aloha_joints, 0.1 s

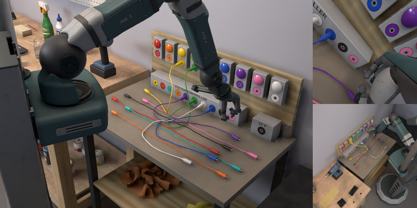R joints -5 58 100 -16 -16, 644 57 930, 4 -16 -99, 95 31 -1, 7, tips 18 31 106, 18 63 108, 7 43 74. Torso joints 824. Base. Camera -62 -852 1656, 35 79 -51, 91 -41 -1
[-0.088, 1.015, 1.748, -0.274, -0.281, 0.08, 0.018, 0.031, 0.106, 0.018, 0.063, 0.108, 0.007, 0.043, 0.074, 0.824, 0.000, 0.000, 0.000]

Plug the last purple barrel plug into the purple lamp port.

[-0.076, 1.072, 1.735, -0.371, -0.500, 0.07, 0.017, 0.031, 0.106, 0.018, 0.063, 0.108, 0.007, 0.043, 0.075, 0.824, 0.000, 0.000, 0.000]
